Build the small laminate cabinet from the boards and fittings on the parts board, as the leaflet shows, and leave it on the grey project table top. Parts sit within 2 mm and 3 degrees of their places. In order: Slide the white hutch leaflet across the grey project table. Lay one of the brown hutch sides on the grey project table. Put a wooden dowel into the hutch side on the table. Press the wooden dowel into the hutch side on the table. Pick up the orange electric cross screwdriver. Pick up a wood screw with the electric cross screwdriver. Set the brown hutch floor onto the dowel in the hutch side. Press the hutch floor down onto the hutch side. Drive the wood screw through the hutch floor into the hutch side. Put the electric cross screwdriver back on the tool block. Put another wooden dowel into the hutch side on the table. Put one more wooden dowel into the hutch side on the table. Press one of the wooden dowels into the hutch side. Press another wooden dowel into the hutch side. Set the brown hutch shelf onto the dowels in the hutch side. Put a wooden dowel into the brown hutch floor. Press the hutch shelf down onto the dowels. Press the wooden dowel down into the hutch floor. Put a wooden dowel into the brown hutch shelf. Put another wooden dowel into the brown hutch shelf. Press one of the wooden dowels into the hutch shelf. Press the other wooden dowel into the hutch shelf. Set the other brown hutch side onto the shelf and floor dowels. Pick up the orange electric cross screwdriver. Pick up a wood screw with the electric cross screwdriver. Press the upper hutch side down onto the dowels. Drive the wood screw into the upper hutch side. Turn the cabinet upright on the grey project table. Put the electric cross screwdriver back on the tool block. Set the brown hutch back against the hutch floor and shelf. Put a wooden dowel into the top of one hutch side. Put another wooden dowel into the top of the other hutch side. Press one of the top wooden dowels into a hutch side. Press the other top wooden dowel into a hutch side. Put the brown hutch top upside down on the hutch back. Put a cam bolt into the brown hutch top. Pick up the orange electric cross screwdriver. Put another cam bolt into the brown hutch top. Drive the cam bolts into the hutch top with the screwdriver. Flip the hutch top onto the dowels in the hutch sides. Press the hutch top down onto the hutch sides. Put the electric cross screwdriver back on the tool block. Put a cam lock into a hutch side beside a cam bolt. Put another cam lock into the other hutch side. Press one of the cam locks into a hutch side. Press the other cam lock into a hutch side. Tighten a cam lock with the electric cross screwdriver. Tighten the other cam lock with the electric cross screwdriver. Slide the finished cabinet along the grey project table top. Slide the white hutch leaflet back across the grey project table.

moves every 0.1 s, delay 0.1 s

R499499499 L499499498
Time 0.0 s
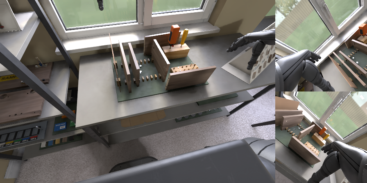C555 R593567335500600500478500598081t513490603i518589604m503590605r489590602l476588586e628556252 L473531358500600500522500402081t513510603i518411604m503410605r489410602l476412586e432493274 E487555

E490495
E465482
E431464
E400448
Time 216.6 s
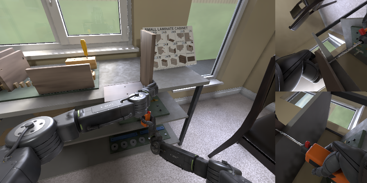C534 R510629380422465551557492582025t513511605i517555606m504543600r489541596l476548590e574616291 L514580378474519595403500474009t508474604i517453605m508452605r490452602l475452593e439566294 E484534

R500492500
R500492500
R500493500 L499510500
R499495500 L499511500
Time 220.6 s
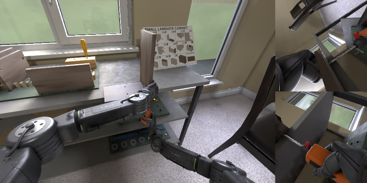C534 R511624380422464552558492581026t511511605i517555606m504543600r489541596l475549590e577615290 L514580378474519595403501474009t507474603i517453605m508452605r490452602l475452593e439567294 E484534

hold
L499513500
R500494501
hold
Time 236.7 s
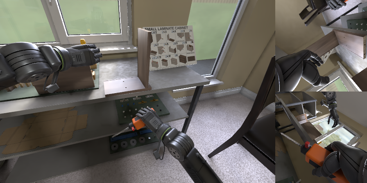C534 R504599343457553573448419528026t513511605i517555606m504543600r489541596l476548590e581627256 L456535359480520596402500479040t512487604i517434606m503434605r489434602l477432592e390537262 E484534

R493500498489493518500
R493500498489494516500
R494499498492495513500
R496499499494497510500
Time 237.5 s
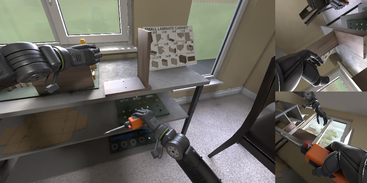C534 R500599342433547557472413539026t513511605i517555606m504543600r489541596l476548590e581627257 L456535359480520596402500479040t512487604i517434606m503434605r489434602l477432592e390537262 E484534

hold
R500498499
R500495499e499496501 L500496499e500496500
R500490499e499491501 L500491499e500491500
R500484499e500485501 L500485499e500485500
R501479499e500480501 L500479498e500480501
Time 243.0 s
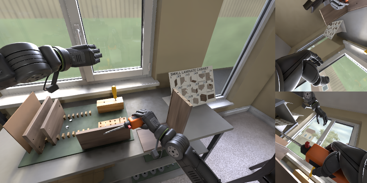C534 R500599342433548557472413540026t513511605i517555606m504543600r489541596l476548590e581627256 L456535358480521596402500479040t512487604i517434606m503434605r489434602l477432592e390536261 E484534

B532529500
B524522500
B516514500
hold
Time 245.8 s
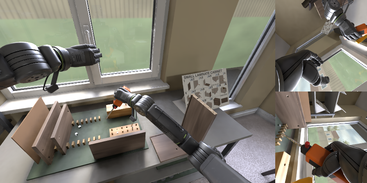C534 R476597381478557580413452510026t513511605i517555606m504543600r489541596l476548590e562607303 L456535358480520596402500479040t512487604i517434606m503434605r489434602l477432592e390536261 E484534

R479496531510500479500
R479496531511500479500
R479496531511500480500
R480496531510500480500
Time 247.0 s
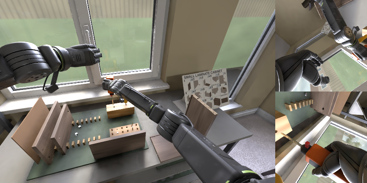C534 R460595410506535593400506504026t513511605i517555606m504543600r489541596l476548590e533580316 L456535358480520596402500479040t512487604i517434606m503434605r489434602l477432592e390536261 E484534

hold
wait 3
R502498497
hold
hold
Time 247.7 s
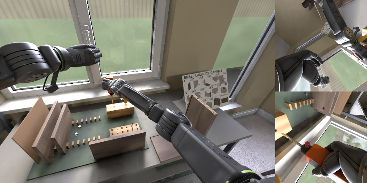C534 R459595410506535593400507504026t513511605i517555606m504543600r489541596l476548590e533580316 L456535358480520596402500479040t512487604i517434606m503434605r489434602l477432592e390536261 E484534

hold
R501502498500499499500
R501506499
R501508499500498498500
R501508499
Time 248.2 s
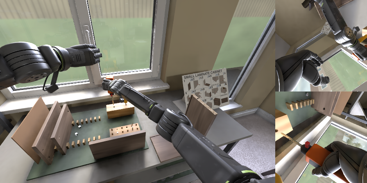C534 R460596410506535594400508504026t513511605i517555606m504543600r489541596l476548590e533580316 L456535358480520596402500479040t512487604i517434606m503434605r489434602l477432592e390536261 E484534

R502506499499498499500
hold
hold
R501499498
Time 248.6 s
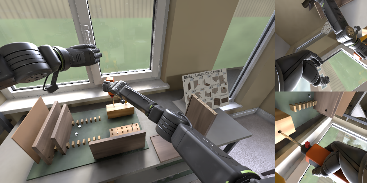C534 R460599410505535593400509502026t513511605i517555606m504543600r489541596l476548590e533580316 L456535358480520596402500479040t512487604i517434606m503434605r489434602l477432592e390536261 E484534

hold
hold
hold
R501500497
R502502497500501500500
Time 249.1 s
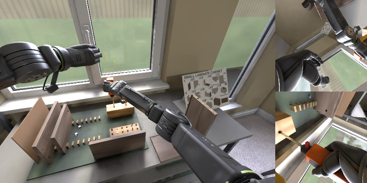C534 R460599410505536593400509501026t513511605i517555606m504543600r489541596l476548590e533580316 L456535358480520596402500479040t512487604i517434606m503434605r489434602l477432592e390536261 E484534

R502504498
R501505498
R501506498
R501506497
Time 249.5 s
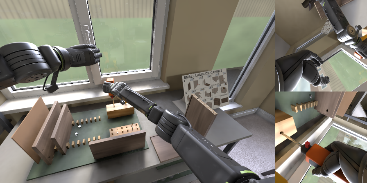C534 R460601410505535593400509502026t513511605i517555606m504543600r489541596l476548590e532581316 L456535358480520596402500479040t512487604i517434606m503434605r489434602l477432592e390536261 E484534

hold
hold
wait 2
R501495498
R501491498
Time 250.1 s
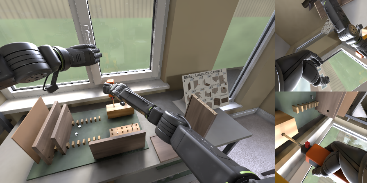C534 R460602410505535593400509502026t513511605i517555606m504543600r489541596l476548590e532582316 L456535358480520596402500479040t512487604i517434606m503434605r489434602l477432592e390536261 E484534

R501488498
R501488498
hold
hold
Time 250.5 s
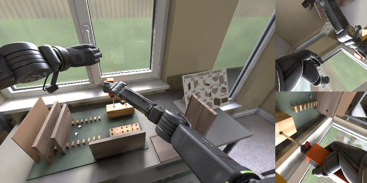C534 R460600410505535593400509502026t513511605i517555606m504543600r489541596l476548590e532581316 L456535358480520596402500479040t512487604i517434606m503434605r489434602l477432592e390536261 E484534

hold
hold
R501498498498499499500
R501498498496499498500
R501497498495499498500
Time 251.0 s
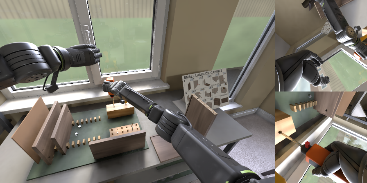C534 R460599410505536593400509502026t513511605i517555606m504543600r489541596l476548590e532580316 L456535358480520596402500479040t512487604i517434606m503434605r489434602l477432592e390536261 E484534

hold
R501498498498500499500
hold
hold
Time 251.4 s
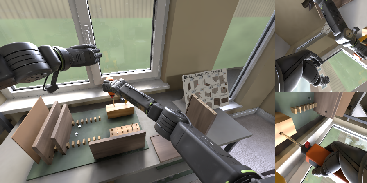C534 R459599410505540592401511501026t513511605i517555606m504543600r489541596l476548590e531578317 L456535358480520596402500479040t512487604i517434606m503434605r489434602l477432592e390536261 E484534

hold
R501499498500501500500
R501501498501502500500
R501503498
R501504497
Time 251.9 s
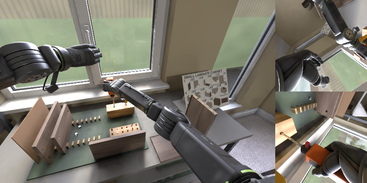C534 R459599410506539592401512502026t513511605i517555606m504543600r489541596l476548590e531578316 L456535358480520596402500479040t512487604i517434606m503434605r489434602l477432592e390536261 E484534

R501505497
R501505497
R502506498
R502508499
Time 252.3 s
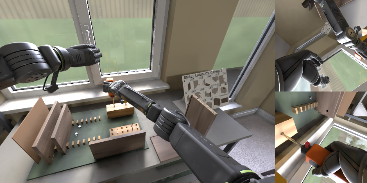C534 R459600410507539592401512503026t512511605i517555606m504543600r489541596l476548590e530579316 L456535358480520596402500479040t512487604i517434606m503434605r489434602l477432592e390536261 E484534

hold
R502508500
R502508500
hold
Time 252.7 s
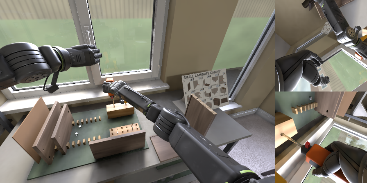C534 R459600411507539592401511503026t511511605i517555606m504543600r489541596l475548590e530579317 L456535359480520596402500479040t512487604i517434606m503434605r489434602l477432592e390537262 E484534

hold
hold
hold
R503507500
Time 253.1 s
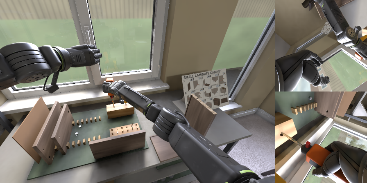C534 R459600411507539592401511503026t511511605i517555606m504543600r489541596l475548590e530579317 L456535359480520596402500479040t512487604i517434606m503434605r489434602l477432592e390537262 E484534

R503504500
R503501500
R503498500
R503495500
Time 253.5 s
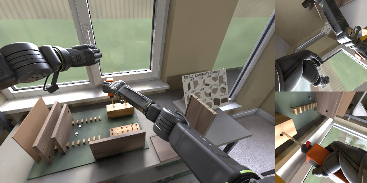C534 R459600411507539592401511503026t512511605i517556606m504543600r489541596l475548590e530579317 L456535359480520596402500479040t512487604i517434606m503434605r489434602l477432592e390536262 E484534

R503494499
hold
hold
hold
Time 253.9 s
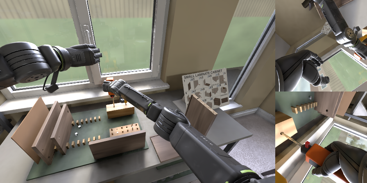C534 R460599410507539592401512503026t513511605i517555606m504543600r489541596l476548590e531578316 L456535358480521596402500479040t512487604i517434606m503434605r489434602l477432592e390536261 E484534

hold
L501500499
hold
R501498497501499501500
hold
R502498497501499501500
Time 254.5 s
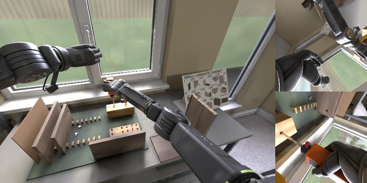C534 R459599410507539592401512503026t513511605i517555606m504543600r489541596l476548590e531578316 L456535358480520596402500479040t512487604i517434606m503434605r489434602l477432592e390536261 E484534

R502499498
hold
hold
hold
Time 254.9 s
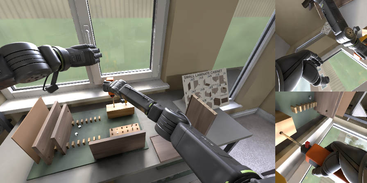C534 R460599410506538592401511502026t513511605i517555606m504543600r489541596l476548590e532579316 L456535358480520596402500479040t512487604i517434606m503434605r489434602l477432592e390536261 E484534

R501500497499500500500
R501502497
R501504498499500499500
R501505498
R502506498
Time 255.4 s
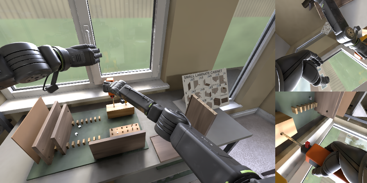C534 R459600410506538592401511502026t513511605i517555606m504543600r489541596l476548590e531579316 L456535358480520596402500479040t512487604i517434606m503434605r489434602l477432592e390536261 E484534

R502508498499500500500
hold
hold
hold
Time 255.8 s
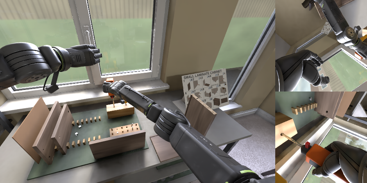C534 R459600411506539592401511501026t512511605i517555606m504543600r489541596l475548590e531579317 L456535358480520596402500479040t512487604i517434606m503434605r489434602l477432592e390537262 E484534

hold
hold
R502504500
R502501500
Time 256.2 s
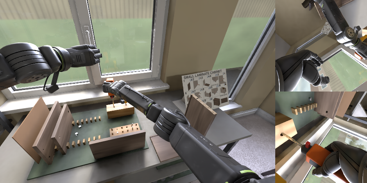C534 R459600411505539592401511501026t512511605i517555606m504543600r489541596l475548590e530579317 L456535359480520596402500479040t512487604i517434606m503434605r489434602l477432592e390537262 E484534

R503497500
R503494499
hold
hold
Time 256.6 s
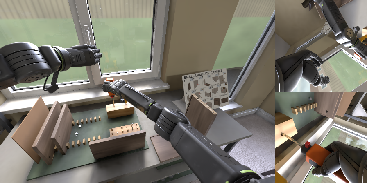C534 R460600410506540592401511502026t513511605i517555606m504543600r489541596l476548590e531579316 L456535358480521596402500479040t512487604i517434606m503434605r489434602l477432592e390536261 E484534

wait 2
R501498498
hold
R501498498501500500500
R502497497503499501500
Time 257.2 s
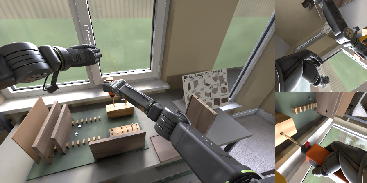C534 R460599410506539592401511502026t513511605i517555606m504543600r489541596l476548590e531578316 L456535358480520596402500479040t512487604i517434606m503434605r489434602l477432592e390536261 E484534

R502498497503499502500
R502499497503499502500
R501501498
R501503498501500501500
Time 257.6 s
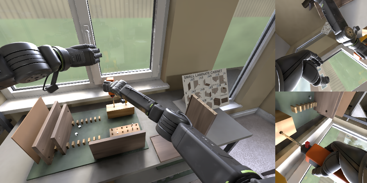C534 R460599410505536593400510501026t513511605i517555606m504543600r489541596l476548590e533580316 L456535358480520596402500479040t512487604i517434606m503434605r489434602l477432592e390536261 E484534

R501504498
R501505497
R501506497
R501506498
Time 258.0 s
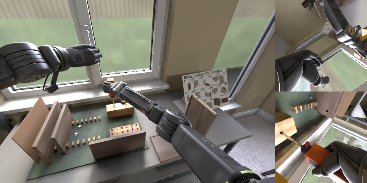C534 R460600410504536593400509501026t513511605i517555606m504543600r489541596l476548590e533581316 L456535358480520596402500479040t512487604i517434606m503434605r489434602l477432592e390536261 E484534

R501505498
hold
hold
hold
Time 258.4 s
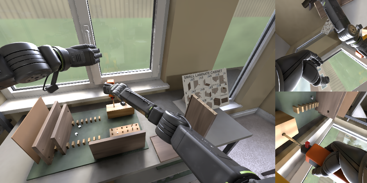C534 R460603410504536593400509501026t513511605i517555606m504543600r489541596l476548590e532582316 L456535358480520596402500479040t512487604i517434606m503434605r489434602l477432592e390536261 E484534

hold
R501506498
R501515498
R501522498
R502523497
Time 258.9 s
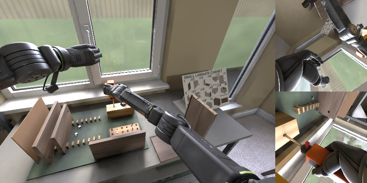C534 R460605410504536593400509501026t513511605i517555606m504543600r489541596l476548590e532583315 L456535358480520596402500479040t512487604i517434606m503434605r489434602l477432592e390536261 E484534

R501521497
R501519497
R501515498
R502511498
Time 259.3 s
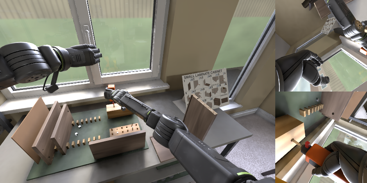C534 R460612410504536593400509501026t513511605i517555606m504543600r489541596l476548590e530585314 L456535358480520596402500479040t512487604i517434606m503434605r489434602l477432592e390536261 E484534

R501506497
R501502497
hold
hold
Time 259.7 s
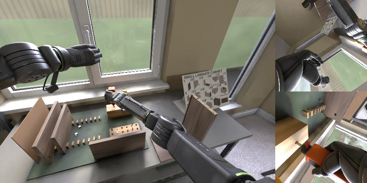C534 R460616410504536593400509501026t513511605i517555606m504543600r489541596l476548590e528585313 L456535358480520596402500479040t512487604i517434606m503434605r489434602l477432592e390536261 E484534

Rt498512500i500492499m500494497r501496498l502497499
Rt500499500i500499500m500499500r500499500l500500501
Ri500500499m500501500r500501500l500501500
R502500498t499500499i500500499m500501499r500501500l500501500
